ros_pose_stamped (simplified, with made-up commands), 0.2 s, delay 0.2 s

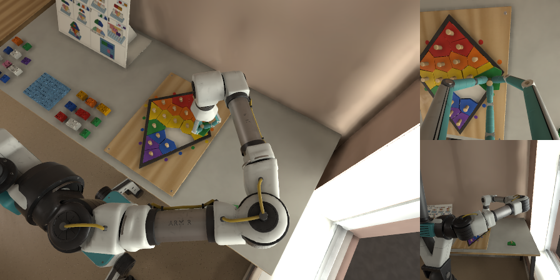R 527 -179 80, 3 13 -99, -43 -89 -14, 10, tips 0 -12 199, 9 5 199, -9 5 200. Base. Camera 207 -473 941, 31 25 -92, 60 -80 -1
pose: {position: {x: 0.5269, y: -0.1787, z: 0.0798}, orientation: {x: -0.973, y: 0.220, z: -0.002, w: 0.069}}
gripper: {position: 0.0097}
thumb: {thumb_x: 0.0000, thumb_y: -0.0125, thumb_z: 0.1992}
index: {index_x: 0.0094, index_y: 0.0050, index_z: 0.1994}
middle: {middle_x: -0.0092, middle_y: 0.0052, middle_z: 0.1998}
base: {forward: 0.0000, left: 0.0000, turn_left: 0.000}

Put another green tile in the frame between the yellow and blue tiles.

pose: {position: {x: 0.4734, y: -0.1018, z: 0.0758}, orientation: {x: -0.975, y: 0.220, z: -0.010, w: 0.026}}
gripper: {position: 0.0000}
thumb: {thumb_x: 0.0000, thumb_y: -0.0065, thumb_z: 0.1972}
index: {index_x: 0.0025, index_y: 0.0010, index_z: 0.1964}
middle: {middle_x: -0.0023, middle_y: 0.0006, middle_z: 0.1973}
